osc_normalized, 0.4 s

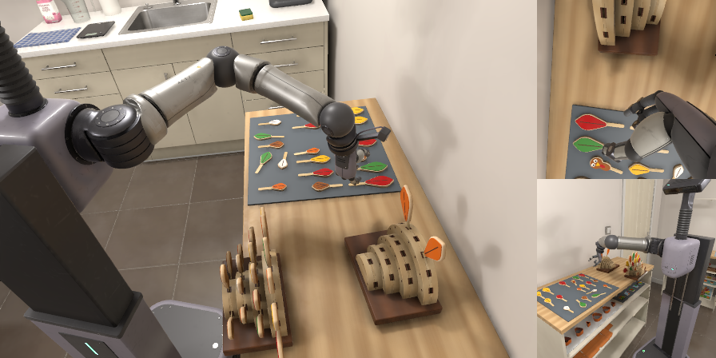R 280 -619 122, 72 -40 -57, -52 23 -82, 33, tips 12 8 105, 12 71 105, 5 36 62, -8 34 55. Base. Camera -412 -610 712, 70 24 -67, 23 -97 -11

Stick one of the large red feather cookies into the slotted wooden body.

[0.218, 0.006, -0.094, -0.154, 0.497, 0.345, 0.17, 0.000, 0.000, 0.000, 0.000, 0.000, 0.000, 0.000, 0.000, 0.000, 0.000, 0.000, 0.000, 0.000, 0.000, 0.000]
